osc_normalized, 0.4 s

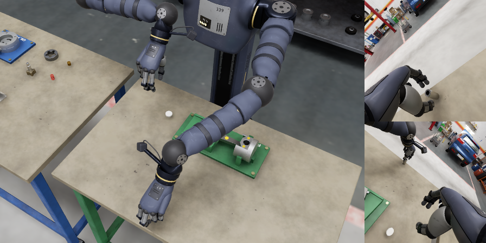R 456 -23 205, 0 1 -100, 100 5 0, 42, tips 15 19 124, 24 75 125, 6 75 125, -10 40 66, -21 39 60. L 789 186 57, 1 0 -100, -100 1 -1, 38, tips 15 -20 124, 23 -73 126, 6 -73 125, -10 -40 66, -21 -39 60. Camera 1150 518 1089, -53 -33 -78, -54 84 0

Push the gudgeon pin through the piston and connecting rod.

[0.000, 0.000, 0.000, 0.000, 0.000, 0.000, 0.13, 0.000, 0.000, 0.000, 0.000, 0.000, 0.000, 0.000, 0.000, 0.000, 0.000, 0.000, 0.000, 0.000, 0.000, 0.000, 0.001, 0.001, -0.018, 0.000, 0.000, 0.000, 0.39, 0.000, -0.035, 0.000, 0.000, 0.036, 0.005, 0.000, 0.030, 0.000, 0.000, 0.000, 0.000, 0.000, 0.000, 0.000]
